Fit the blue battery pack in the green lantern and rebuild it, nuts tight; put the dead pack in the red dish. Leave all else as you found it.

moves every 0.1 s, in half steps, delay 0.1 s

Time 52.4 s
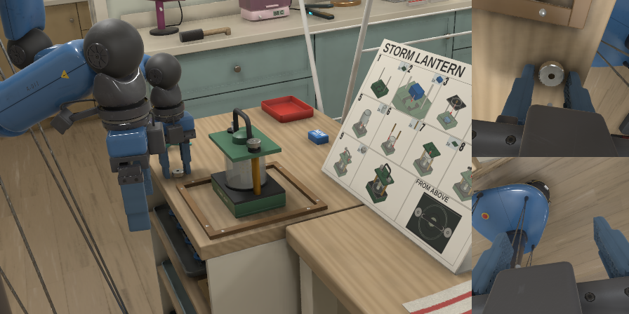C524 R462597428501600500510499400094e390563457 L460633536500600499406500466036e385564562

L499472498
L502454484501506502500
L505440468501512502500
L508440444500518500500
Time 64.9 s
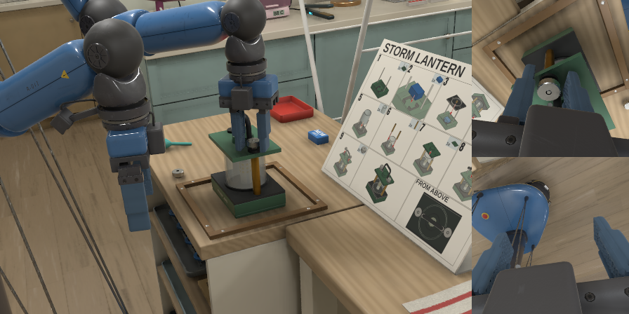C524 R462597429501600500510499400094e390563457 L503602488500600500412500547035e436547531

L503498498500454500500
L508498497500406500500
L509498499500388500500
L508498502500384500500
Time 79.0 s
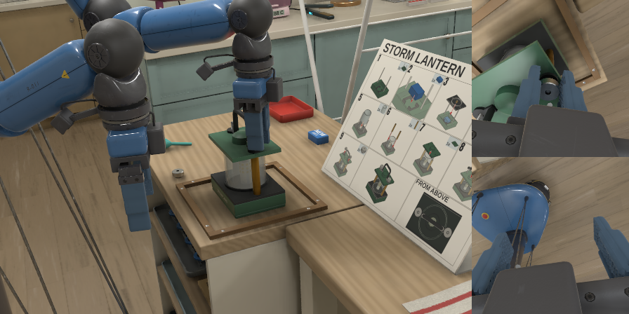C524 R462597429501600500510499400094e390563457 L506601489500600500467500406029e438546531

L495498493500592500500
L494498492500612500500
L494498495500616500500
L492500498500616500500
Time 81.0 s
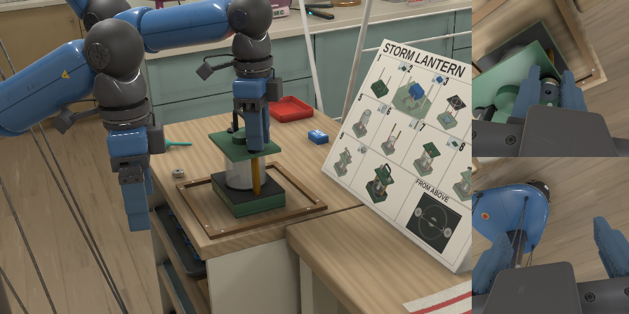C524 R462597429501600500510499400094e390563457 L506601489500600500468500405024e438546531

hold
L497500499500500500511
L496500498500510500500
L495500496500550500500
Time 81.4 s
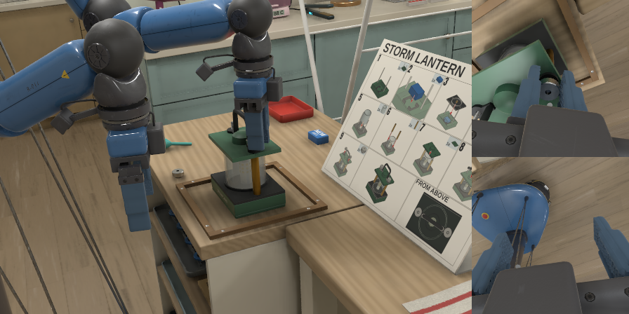C524 R462597429501600500510499400094e390563457 L506601489500600500466500406024e438546531

L493500493500594500500
L493498493500612500500
L493498493502616499500
L492500496500616500500
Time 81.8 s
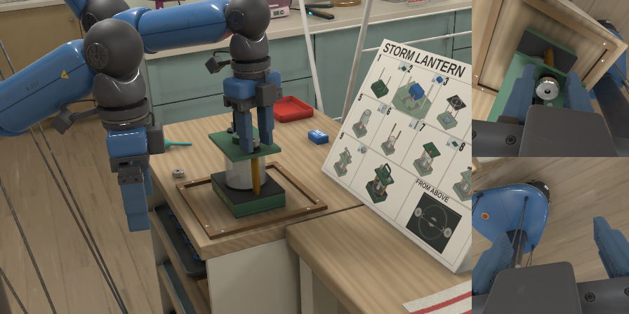C524 R462597428501600500510499400094e390563457 L504601487500600500409500458035e437546530

L492500498500616500500
L491498501500616500500
L492500503500608500480
L495500503500566500500
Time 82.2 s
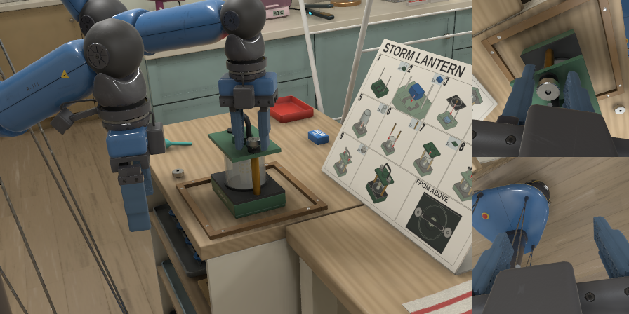C524 R462597428501600500510499400094e390563457 L503601487500600500409500542035e436547531

L498498501500512500500
L503498498500454500500
L508498497500408500500
L509498499500388500500
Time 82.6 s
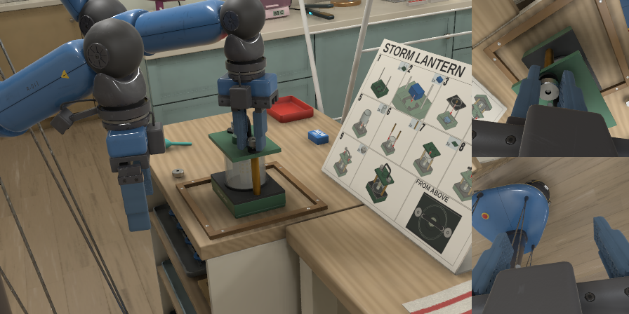C524 R462597429501600500510499400094e390563457 L503601487500600500401500516024e436546531

L510498500500384500500
L508498502500384500500
L507498503500384500500
L506498505500384500500
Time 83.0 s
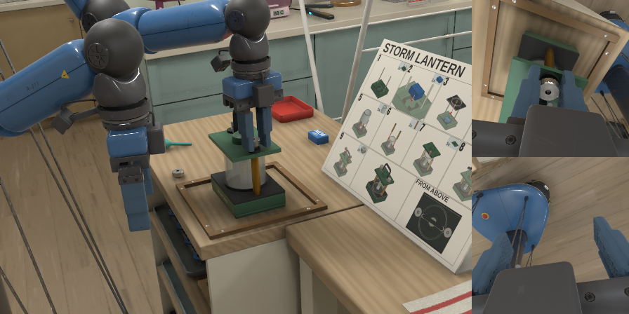C524 R462597429501600500510499400094e390563457 L505601488500600500418500442024e437546530

L503498505500392500511
L499498503500434500500
L499498498500486500500
L497498495500546500500
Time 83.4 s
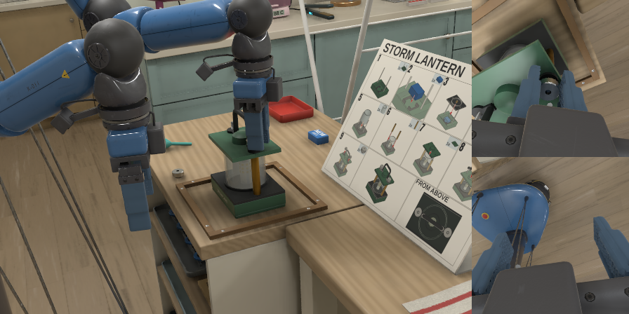C524 R462597429501600500510499400094e390563457 L506601489500600500466500406024e438545531

L494498492500594500500
L493500493500612500500
L492500496500616500500
L492500498500616500500
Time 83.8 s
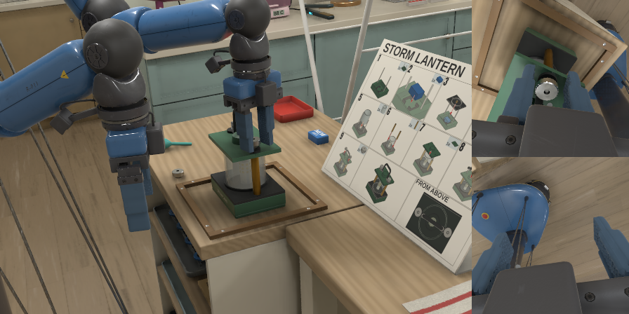C524 R462597428501600500510499400094e390563457 L504601487500600500409500458035e437546530

L490500500500616500500
L491500501500616500500
L492500503500608500480
L494500502500564500500
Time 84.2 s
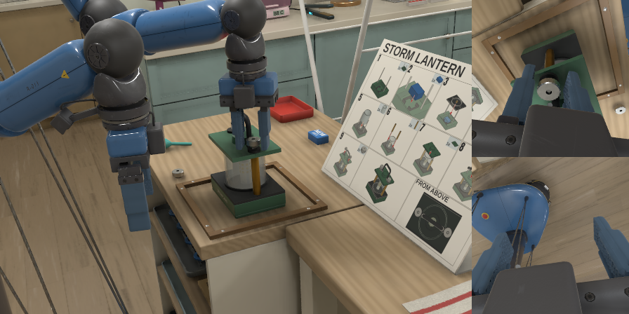C524 R462597429501600500510499400094e390563457 L503601487500600500409500542035e436547531

L497500499500512500500
L503498498500454500500
L509498499500408500500
L510498500500388500500
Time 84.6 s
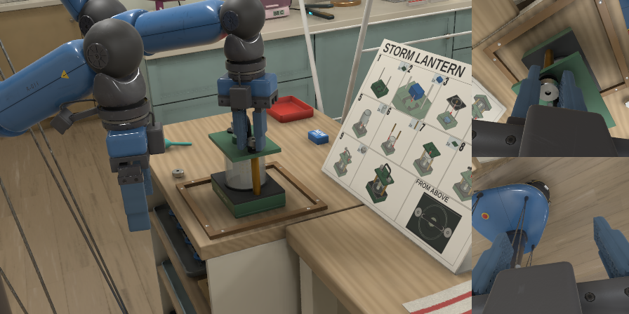C524 R462597428501600500510499400094e390563457 L503601487500600500401500516023e436546531

L509498503502384499500
L508498504502384499500
L506498505500384500490
L503498508500384500500
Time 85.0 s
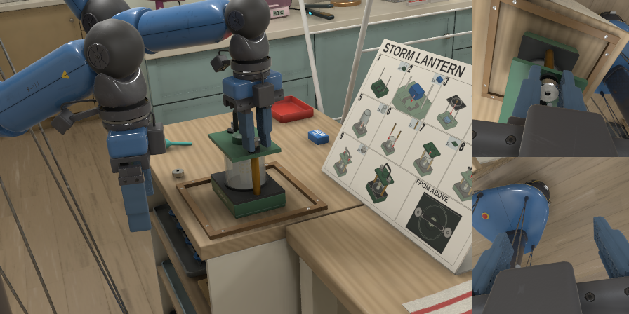C524 R462597428501600500510499400094e390563457 L505601487500600500425500433023e438545530

L501498509500392500512
L499498506500434500500
L496498501500488500500
L495498496500548500500
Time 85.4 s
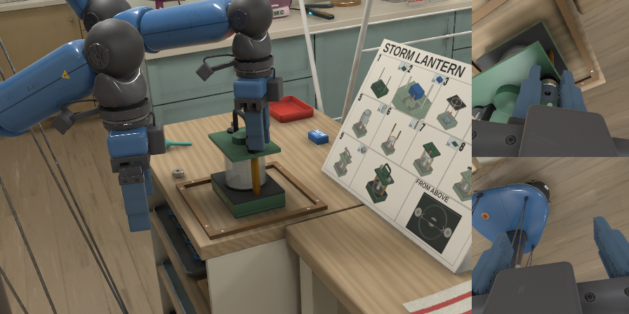C524 R462597428501600500510499400094e390563457 L506601489500600500466500406027e438546531

L494498495500592500500
L493500493500612500500
L491500494501616502500
L492500496501616502500
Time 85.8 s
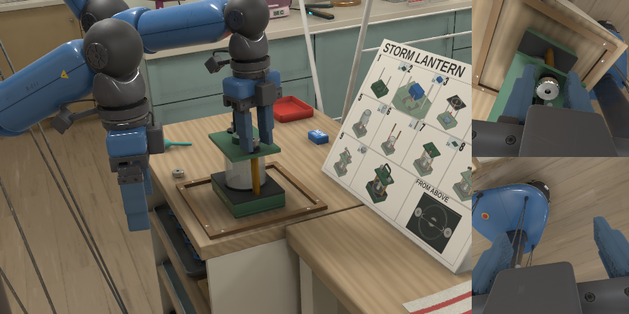C524 R462597429501600500510499400094e390563457 L504601487500600500409500458035e437546530

L492500498500616500500
L491500501500616500500
L491500504500608500480
L494500502500566500500
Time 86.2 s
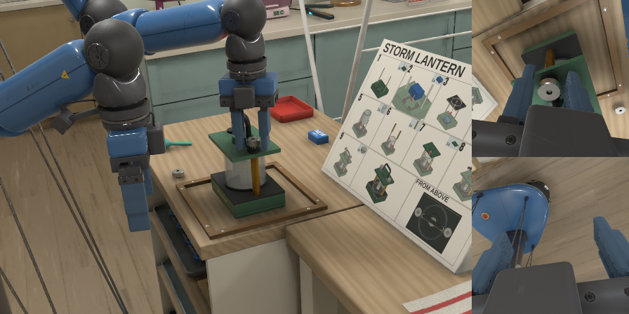C524 R462597428501600500510499400094e390563457 L503601487500600500406500533035e436546530

L500500500500512500500
L504498499500454500500
L508498497499408498500
L511498498499388498500
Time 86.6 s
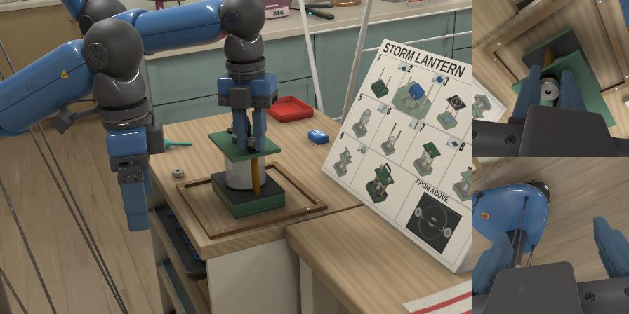C524 R462597428501600500510499400094e390563457 L503601487500600500401500516023e436546530

L510498500500384500500
L509498503500384500500
L508498504500384500500
L506498505500384500500
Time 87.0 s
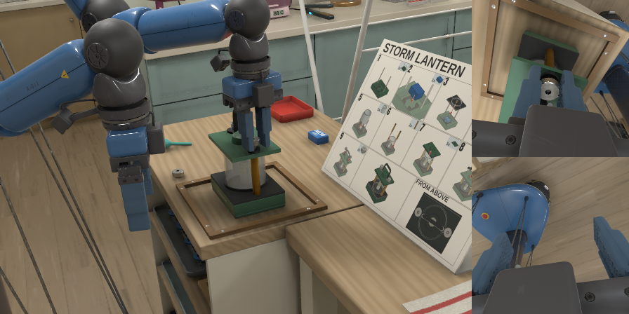C524 R462597428501600500510499400094e390563457 L505601488500600500426500433023e438545530

L505498507500394500512
L502500503500436500500
L500500500500486500500
L498498497500546500500
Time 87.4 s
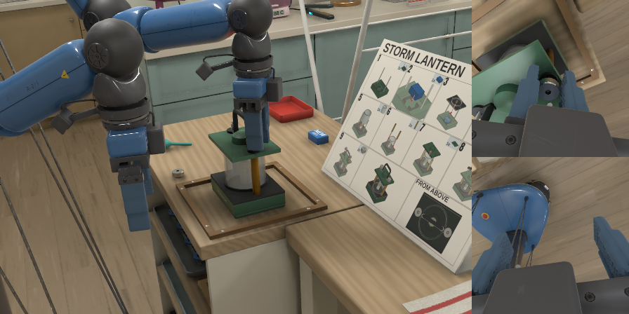C524 R462597429501600500510499400094e390563457 L506601488500600500466500406035e438545531

L495498493500594500500
L493500493500612500500
L492500496500614500500
L491500497500616500500
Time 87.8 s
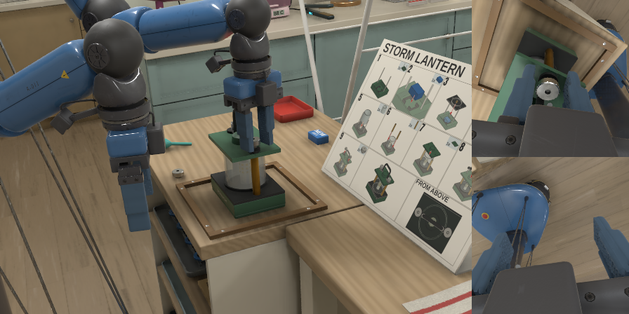C524 R462597428501600500510499400094e390563457 L504601487500600500409500458035e437546530

L490500500500616500500
L491500501500616500500
L492500503500608500480
L494500502500566500500
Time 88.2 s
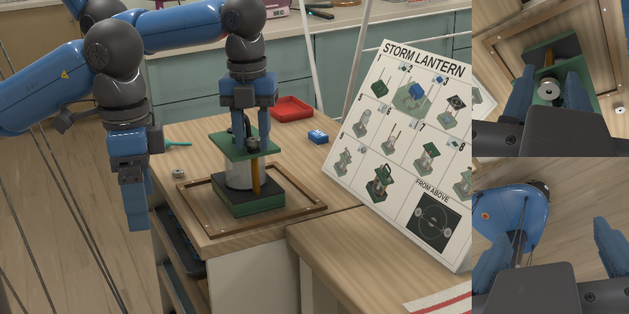C524 R462597428501600500510499400094e390563457 L503601487500600500409500542035e436547531

L498500501500514500500
L503498498500454500500
L508498497499406498500
L509500499500388500500
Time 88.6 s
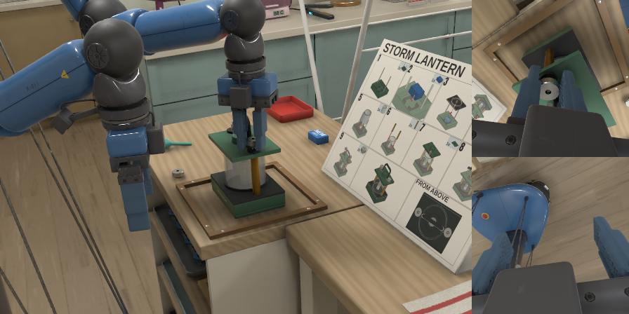C524 R462597429501600500510499400094e390563457 L503600487500600500401500516024e436547531

L510500500500386500500
L509498503500384500500
L508498504500384500500
L506496505500384500500
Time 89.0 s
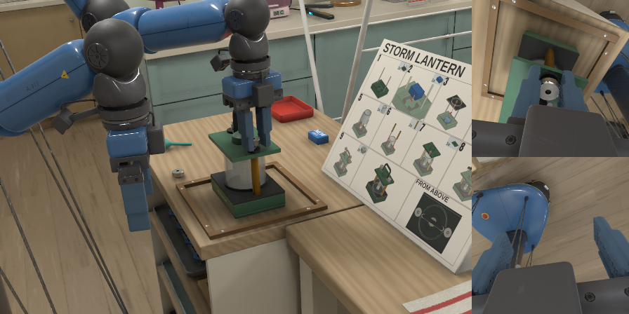C524 R462597428501600500510499400094e390563457 L505600488500600500425500433024e438545530

L505492507500392500500
L502494503500434500500
L500498500500478500500
hold
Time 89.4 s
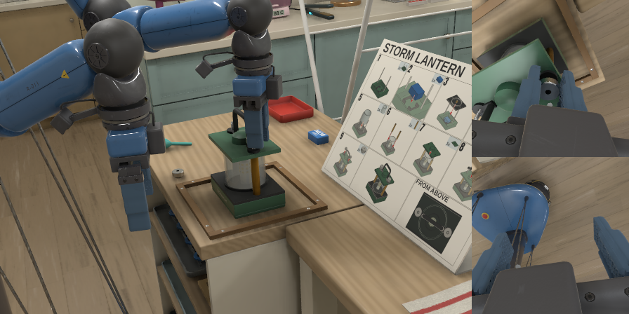C524 R462597429501600500510499400094e390563457 L506600489500600500468500405024e438545531

hold
L499490498
L499482498
L499480498
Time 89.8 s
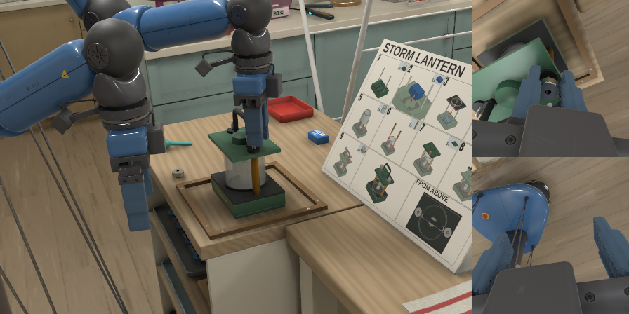C524 R462597429501600500510499400094e390563457 L506598489500600500468500405024e438545531

L500480500
hold
L500496500
hold
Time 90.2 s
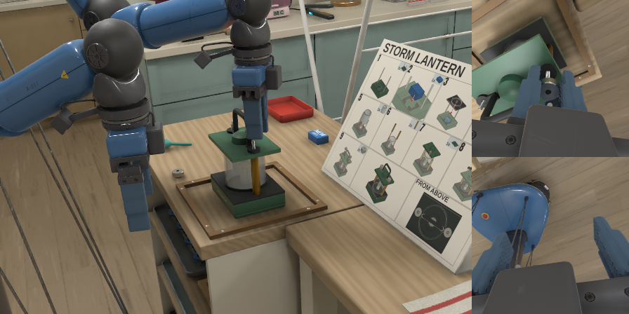C524 R462597428501600500510499400094e390563457 L506595488500600500468500405024e438545530

hold
L497484499
L493468497500502500500
L481454494500510500500
L470448491500516500500
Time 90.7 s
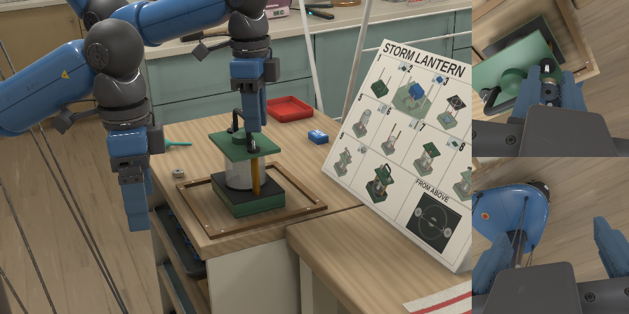C524 R462597428501600500510499400094e390563457 L504589488500600500465500406024e438545530

L454460493500522500500
L441482499501530502500
L436510512501532502500
L437530528500532500500
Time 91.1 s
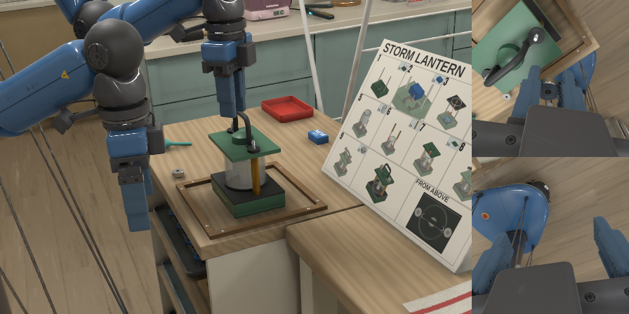C524 R462597428501600500510500400094e390563457 L494584487500600500449500414024e433548531

L434544545500534500500
L433550558501536502500
L440552568501534502500
L446554573500530500500
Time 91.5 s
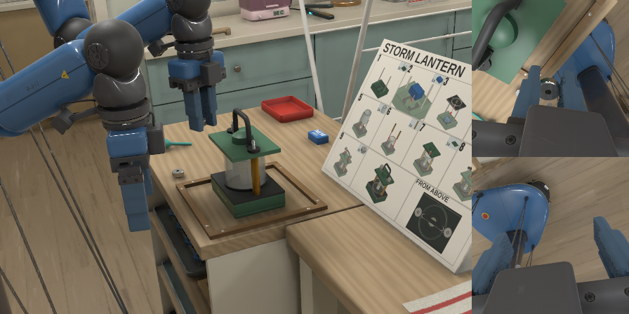C524 R462597429501600500510500400094e391563457 L478595500500600500426500433024e415559543

L454558578500524500500
L461560577501520502500
L464564578503520501500
L465564577502520499500
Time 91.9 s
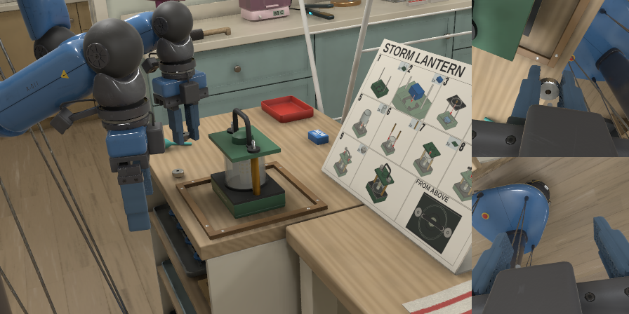C524 R462597429501600500510500400094e390563457 L469609517500600500415500447024e400564555

L465564580500520500500
L465562580500518500500
L466560574502518499500
L470558566502516499500
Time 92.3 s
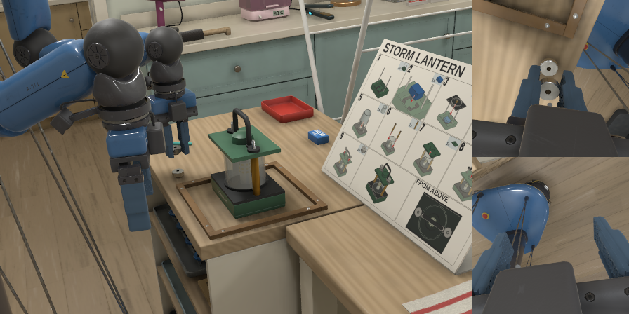C524 R462597429501600500510499400094e390563457 L461623534500600500408500460024e386564562

L481544550502512499500
L490528531
L495514513500502500500
hold
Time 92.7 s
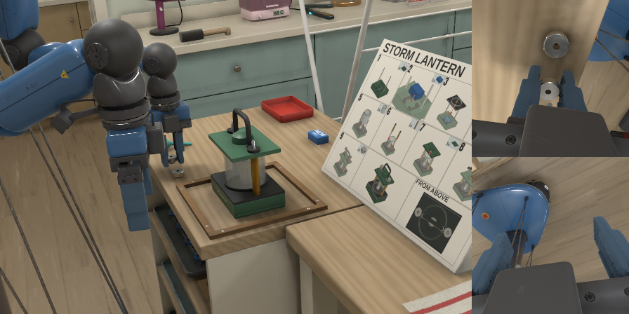C524 R462597429501600500510499400094e390563457 L458630542500600500406500465024e381564563

hold
L500498500
L500500500
L501508502
L501516502
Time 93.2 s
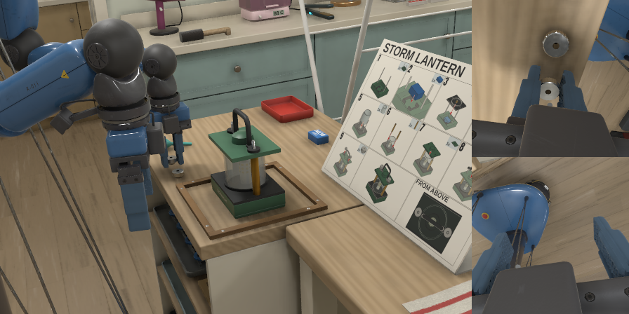C524 R462597429501600500510499400094e390563457 L458631542500600500406500465024e381564562

L500516500
L500512500500500500512
L500506500
hold
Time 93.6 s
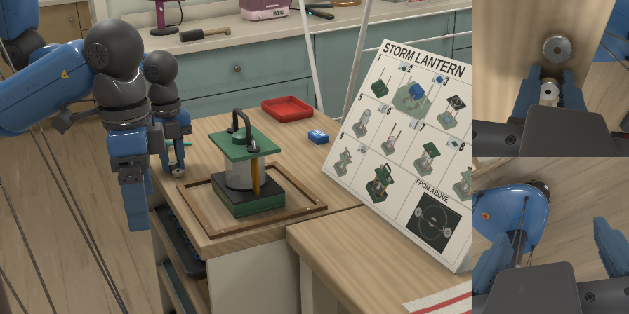C524 R462597428501600500510499400094e390563457 L458634542500600500406500465024e382564562

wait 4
L500500500
hold
hold
L500496500
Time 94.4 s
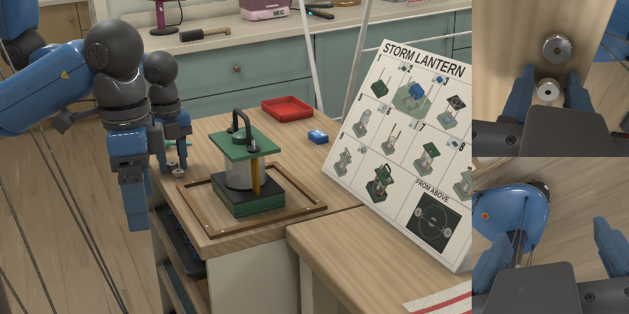C524 R462597428501600500510499400094e390563457 L458634542500600500406500465036e382564562

L500490500
L500482500
L502470499
L512448489
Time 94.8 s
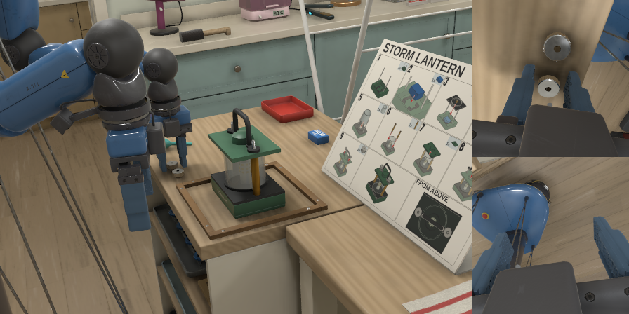C524 R462597428501600500510499400094e390563457 L458631542500600500406500465036e381564562

L524428479500500500491
L540422466
L553424457
L558424453
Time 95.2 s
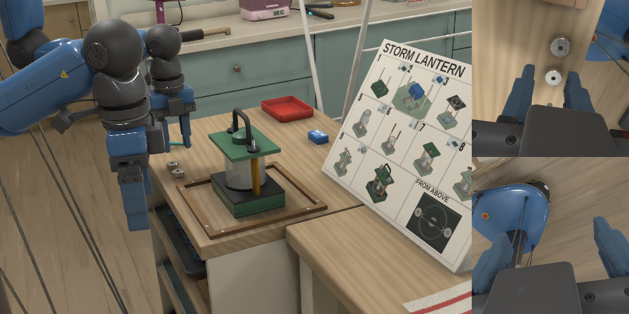C524 R462597429501600500510499400094e390563457 L465616536500600500406500465035e391564560

L557426452
L557426452
L555426453499500498500
L555426453496500491500
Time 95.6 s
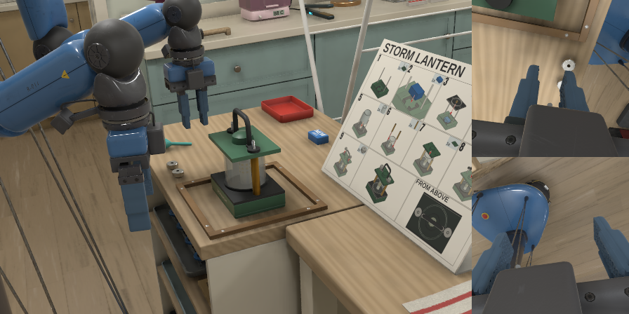C524 R462597428501600500510499400094e390563457 L478599526500600500406500465027e408562553

L557430452494500485500
L558444451495500489500
L558464453497500495500
L546484464498500501500
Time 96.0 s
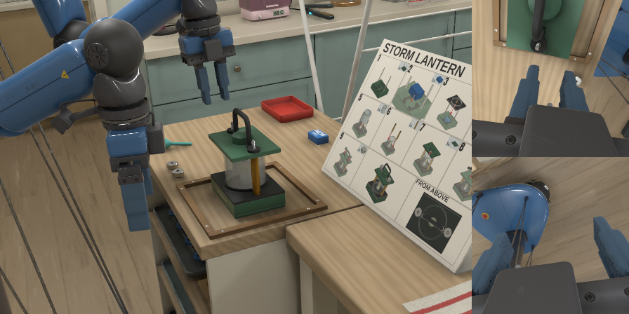C524 R462597429501600500510499400094e390563457 L490585515508600497406506465027e420558546

L531498474501500504500
L515502487502500503500
hold
hold
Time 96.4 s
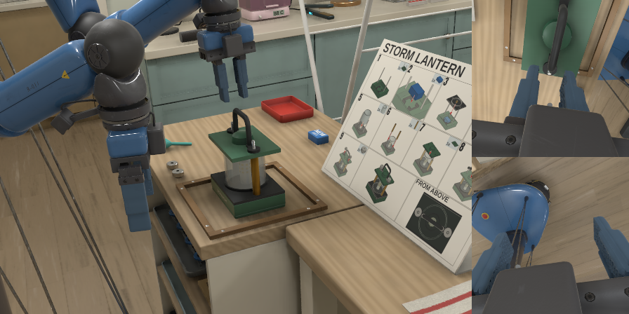C524 R462597428501600500510499400094e390563457 L496585510506600498406504465027e426556543

hold
L498500501
L500502500
L500502500
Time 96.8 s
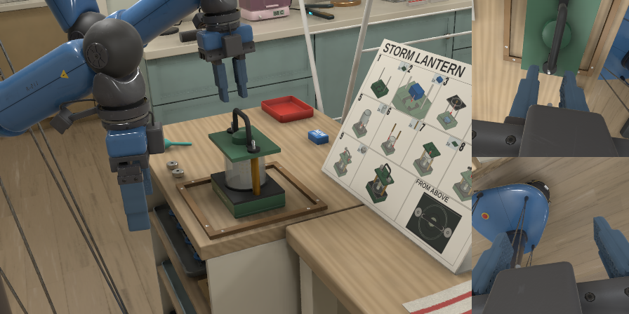C524 R462597429501600500510499400094e390563457 L496585510506600498406505465027e425556544

L498502501
hold
hold
hold
L503500493501500502500
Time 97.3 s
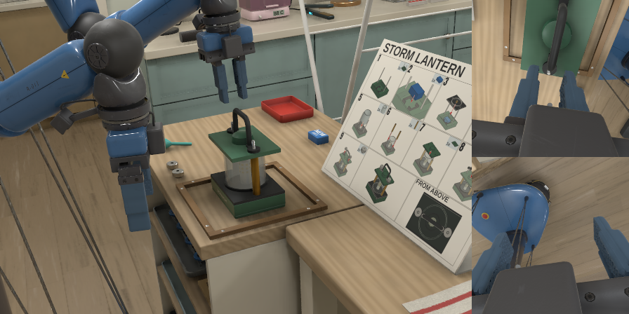C524 R462597429501600500510499400094e390563457 L496585511506600498406505465027e425556544

L506502484501500504500
L510508472503500508500
L514518467504500509500
L509532477
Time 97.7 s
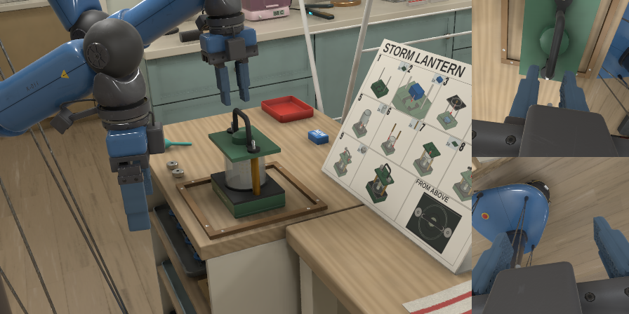C524 R462597429501600500510499400094e390563457 L497586506502600499406501465027e430553540

L502542492501500502500
L498536501
L499522503
L498510501
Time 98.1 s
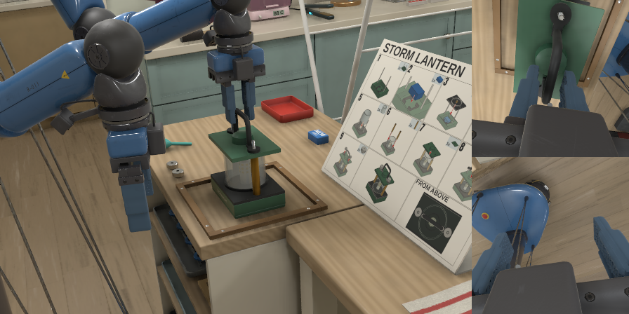C524 R462597428501600500510499400094e390563457 L498594504500600500406500465027e429553540

hold
hold
L500500500500500500473
hold
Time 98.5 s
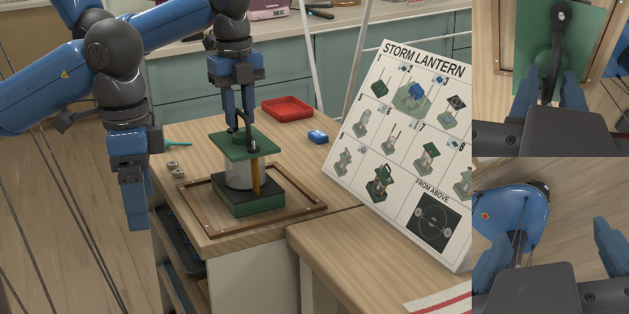C524 R462597428501600500510499400094e390563457 L498595504500600500406500465027e429554540

hold
L500500500
hold
hold
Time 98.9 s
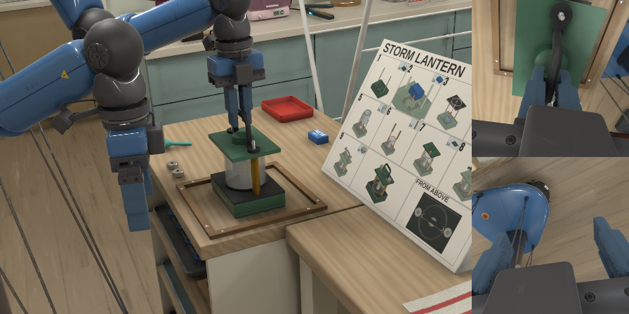C524 R462597429501600500510499400094e390563457 L498595504500600500406500465009e429554540

hold
hold
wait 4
L500484500
L500470500
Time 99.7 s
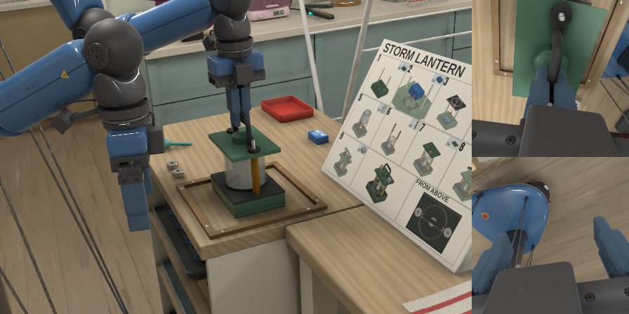C524 R462597428501600500510499400094e390563457 L498595504500600500406500465008e429553540

L502466499
L500468500
L500480500
L500494500
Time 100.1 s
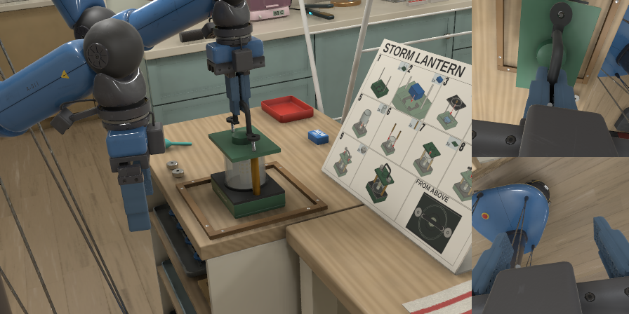C524 R462597428501600500510499400094e390563457 L498588504500600500406500465008e430553539

hold
hold
L485496503499500498500
L467494508498500497500
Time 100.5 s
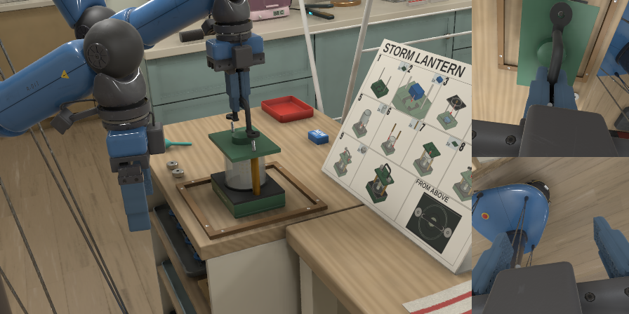C524 R462597428501600500510499400094e390563457 L497587504500600500406500465008e429553540

L440494519494500492500
L419498531494500487500
L413514542
L420532552501500502500
